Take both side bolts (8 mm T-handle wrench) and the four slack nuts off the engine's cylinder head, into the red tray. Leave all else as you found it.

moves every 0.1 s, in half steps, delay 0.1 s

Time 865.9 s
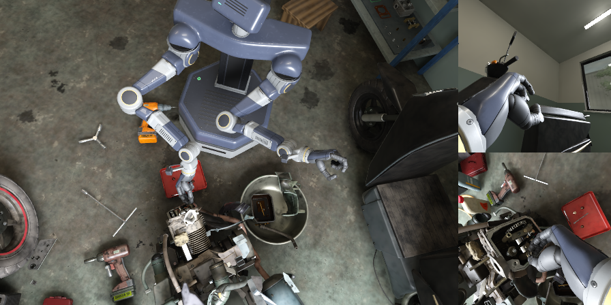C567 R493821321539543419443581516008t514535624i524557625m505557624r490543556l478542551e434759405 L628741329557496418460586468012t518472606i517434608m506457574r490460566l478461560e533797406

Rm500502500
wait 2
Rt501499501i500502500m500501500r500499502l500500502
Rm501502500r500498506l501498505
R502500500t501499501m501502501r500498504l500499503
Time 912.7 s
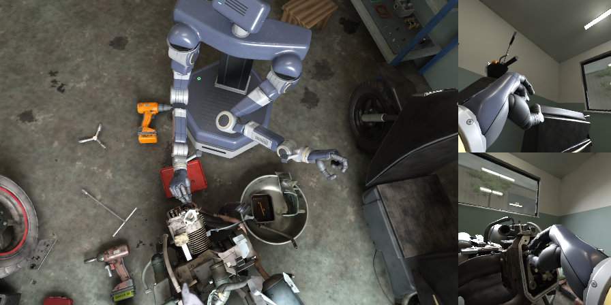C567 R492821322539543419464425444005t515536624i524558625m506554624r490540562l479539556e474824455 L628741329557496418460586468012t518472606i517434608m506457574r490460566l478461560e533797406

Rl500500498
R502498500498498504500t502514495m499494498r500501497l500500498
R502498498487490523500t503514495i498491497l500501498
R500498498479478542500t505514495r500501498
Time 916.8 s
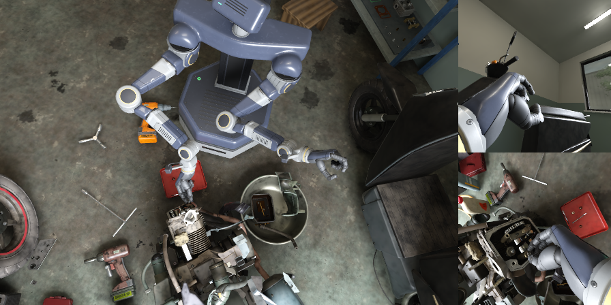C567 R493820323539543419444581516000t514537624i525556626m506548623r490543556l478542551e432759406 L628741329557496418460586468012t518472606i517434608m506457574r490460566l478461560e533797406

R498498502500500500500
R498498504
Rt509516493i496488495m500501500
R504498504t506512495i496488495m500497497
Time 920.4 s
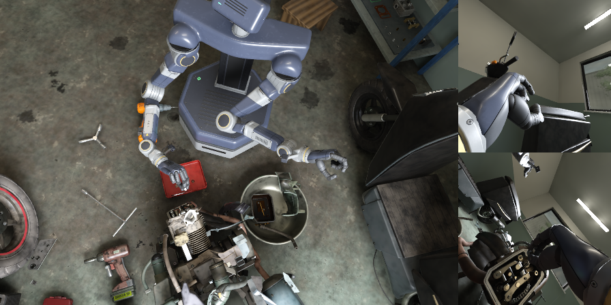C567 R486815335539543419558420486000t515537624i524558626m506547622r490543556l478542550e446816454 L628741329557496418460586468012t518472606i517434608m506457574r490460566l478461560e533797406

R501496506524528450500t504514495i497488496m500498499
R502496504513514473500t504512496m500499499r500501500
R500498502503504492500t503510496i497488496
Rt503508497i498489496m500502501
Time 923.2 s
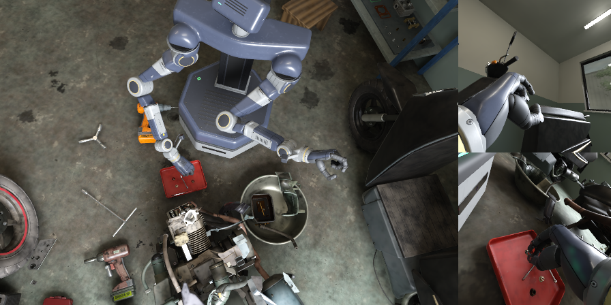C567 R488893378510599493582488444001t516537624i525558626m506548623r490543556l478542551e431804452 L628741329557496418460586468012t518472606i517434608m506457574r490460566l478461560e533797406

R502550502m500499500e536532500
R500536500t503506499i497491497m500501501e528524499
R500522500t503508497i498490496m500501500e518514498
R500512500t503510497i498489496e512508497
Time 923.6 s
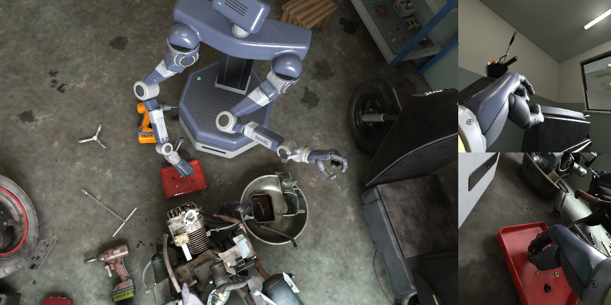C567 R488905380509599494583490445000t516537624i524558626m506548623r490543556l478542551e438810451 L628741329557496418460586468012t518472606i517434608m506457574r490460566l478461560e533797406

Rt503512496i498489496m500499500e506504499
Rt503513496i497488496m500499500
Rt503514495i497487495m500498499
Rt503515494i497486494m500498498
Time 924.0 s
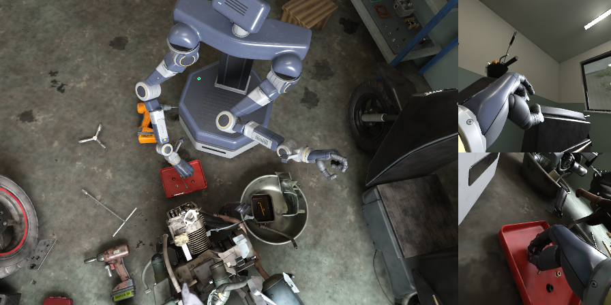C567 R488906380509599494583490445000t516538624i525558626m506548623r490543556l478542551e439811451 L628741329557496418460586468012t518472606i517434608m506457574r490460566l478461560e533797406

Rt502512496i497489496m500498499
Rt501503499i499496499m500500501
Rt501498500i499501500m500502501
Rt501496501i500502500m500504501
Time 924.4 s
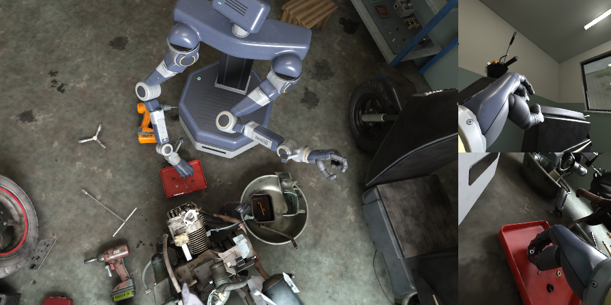C567 R488906380509599494583490445000t515539623i525559627m506546622r490543556l478542551e439811451 L628741329557496418460586468012t518472606i517434608m506457574r490460566l478461560e533797406

Rt501495501i499502500m500505501
Rt501494501i499503500m500505501
Rt500488501i499505499m500513501r500498503l501498502
Rt500486501i499503498m500512501r500499503l500498505
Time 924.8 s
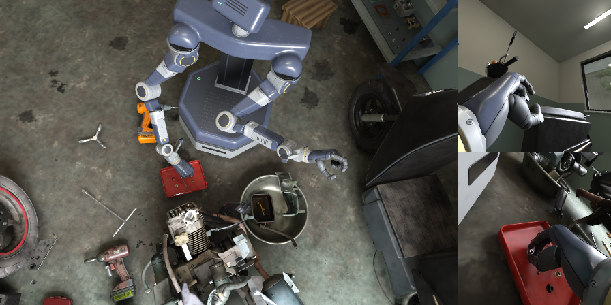C567 R488906379509599494583490445004t516538623i524563627m506551623r490543556l478542551e439811451 L628741329557496418460586468012t518472606i517434608m506457574r490460566l478461560e533797406

Rt499486501i500501499m500509501r500498506l500499504
Rt499487502i500499500m500504501r500499504l500499503
R498500502t499489502l500500502
R498488500t499489502r500500502
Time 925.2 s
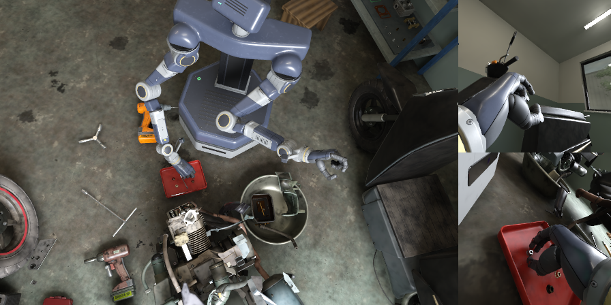C567 R488906379509599494583489445020t516529623i524565625m506563625r490541562l478540556e439811451 L628741329557496418460586468012t518472606i517434608m506457574r490460566l478461560e533797406

R498470500l501500502
R498442500500500500500t500501501r500500502
R496424502t500502500i500507500m500507501r500500502l500500502e446452500
R487416507t500494499i500515499m500515500l500500502e443446504
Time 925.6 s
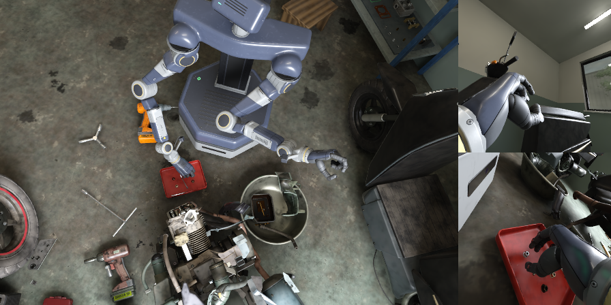C567 R488899379508599494583490445029t515520625i524564626m506564625r490541564l479539558e433806451 L628741329557496418460586468012t518472606i517434608m506457574r490460566l478461560e533797406

R481416512t500484499i500522500m500522500r500499501l500500501e445442510
R468416517t500477500i500524500m500525500r500499501e450440519
R460416520t500475499i500521500m500525500e455440529
R453416521e460440536
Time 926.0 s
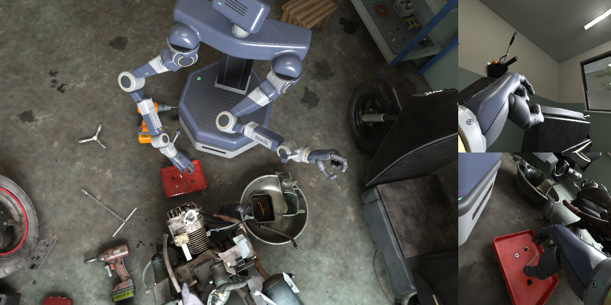C567 R483881382508599494583490445067t515506625i524588626m506588626r490540566l478539560e421794453 L628741329557496418460586468012t518472606i517434608m506457574r490460566l478461560e533797406

R453416521i500508499e465442540
R453416521e471444543
R453416521i500503500e477446544
R451416521e481446546
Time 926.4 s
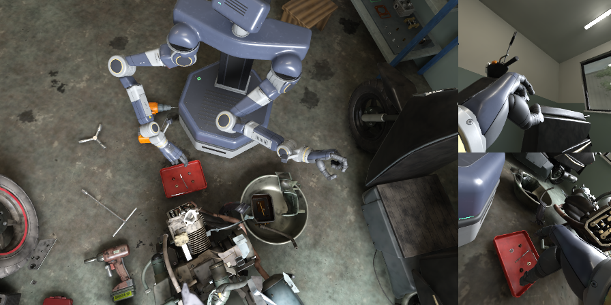C567 R473862386508599494583490445096t515489623i524603625m506604625r490540566l478539560e413780463 L628741329557496418460586468012t518472606i517434608m506457574r490460566l478461560e533797406

R451416521e487448547
R453416521e491448547
R455418521e495452544
R464436516e498464534
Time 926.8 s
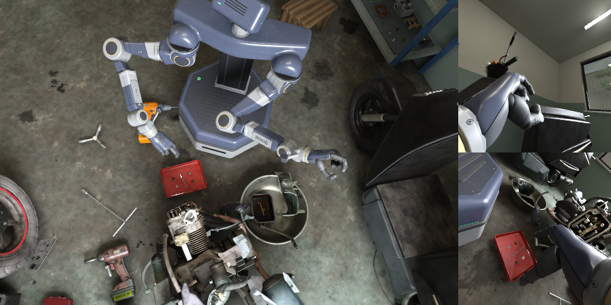C567 R462844391508599494583490445096t515489623i524602625m506604625r490540566l478539560e410768473 L628741329557496418460586468012t518472606i517434608m506457574r490460566l478461560e533797406

R477456512e502480520
R489478505e501492510
Re500498502
hold
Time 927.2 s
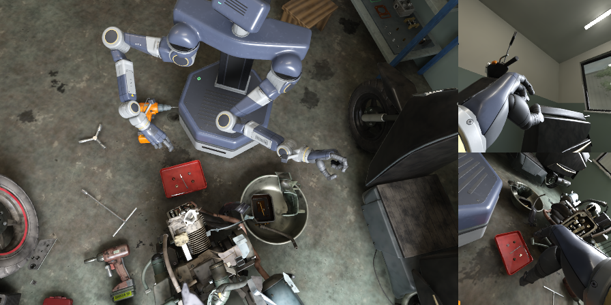C567 R457834394508599494583490445096t515489623i524602625m506604625r490540566l478539560e410763479 L628741329557496418460586468012t518472606i517434608m506457574r490460566l478461560e533797406

hold
hold
R500498500
hold
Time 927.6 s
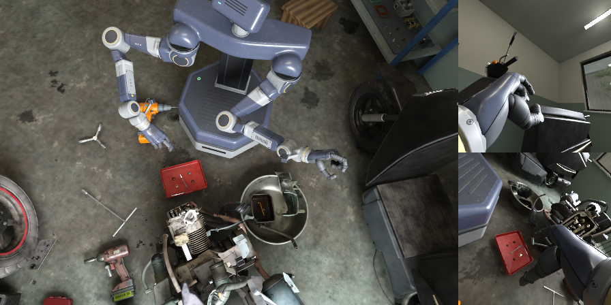C567 R457834394509599494583490445096t515489623i524602625m506604625r490540566l478539560e410763479 L628741329557496418460586468012t518472606i517434608m506457574r490460566l478461560e533797406

hold
hold
hold
hold
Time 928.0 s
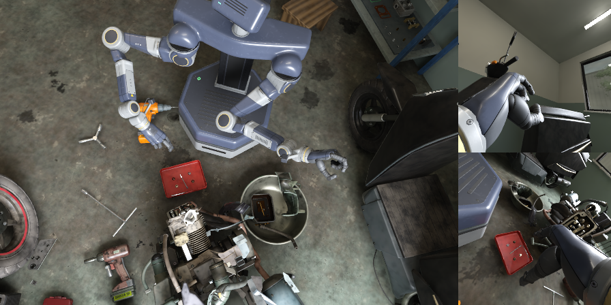C567 R457834394509599494583490445096t515489623i524602625m506604625r490540566l478539560e410763479 L628741329557496418460586468012t518472606i517434608m506457574r490460566l478461560e533797406

done
